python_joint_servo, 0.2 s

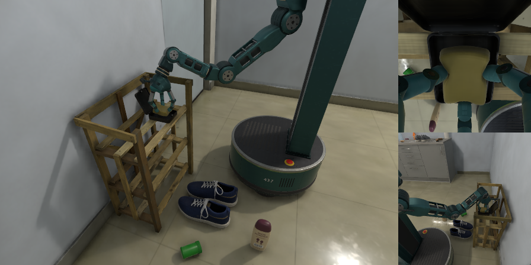R joints -34 45 74 17 -83 157, 541 346 533, 0 1 -100, -50 -87 -1, 49, tips 0 -32 153, 29 17 153, -29 17 153. Torso joints 245. Camera 43 1165 1063, 29 -76 -58, -93 -36 0
arm.servo_j([-0.587, 0.790, 1.300, 0.297, -1.447, 2.742])
arm.gripper.move(0.049)
arm.move_thumb(0.000, -0.032, 0.153)
arm.move_index(0.029, 0.017, 0.153)
arm.move_middle(-0.029, 0.017, 0.153)
torso.move(0.245)

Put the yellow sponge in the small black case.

arm.servo_j([-0.589, 0.777, 1.271, 0.292, -1.412, 2.730])
arm.gripper.move(0.034)
arm.move_thumb(0.000, -0.030, 0.153)
arm.move_index(0.026, 0.015, 0.152)
arm.move_middle(-0.026, 0.015, 0.152)
